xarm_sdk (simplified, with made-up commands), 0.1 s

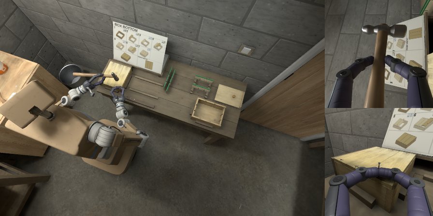R 425 -69 82, 82 57 0, 57 -82 0, 0, tips 0 -7 130, 0 5 131. L 402 -22 255, 78 -60 18, 11 -15 -98, 15, tips 0 17 145, 0 -15 146. Base. Camera -16 -629 1385, 29 12 -95, 35 -94 -1
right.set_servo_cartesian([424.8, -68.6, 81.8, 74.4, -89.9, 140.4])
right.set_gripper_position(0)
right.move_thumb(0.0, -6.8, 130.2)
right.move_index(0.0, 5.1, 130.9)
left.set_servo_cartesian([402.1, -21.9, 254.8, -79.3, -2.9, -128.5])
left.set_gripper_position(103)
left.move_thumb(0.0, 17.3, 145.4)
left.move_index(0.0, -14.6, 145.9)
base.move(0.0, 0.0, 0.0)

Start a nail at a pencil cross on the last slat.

right.set_servo_cartesian([424.6, -68.0, 81.6, 102.9, -89.8, 111.9])
right.move_thumb(0.0, -3.9, 128.3)
right.move_index(0.0, 0.5, 128.1)
left.set_servo_cartesian([402.5, -21.0, 256.1, -78.9, -3.4, -128.5])
left.set_gripper_position(1)
left.move_thumb(0.0, -11.0, 130.5)
left.move_index(0.0, 23.3, 122.0)
base.move(0.1, 0.1, 0.0)
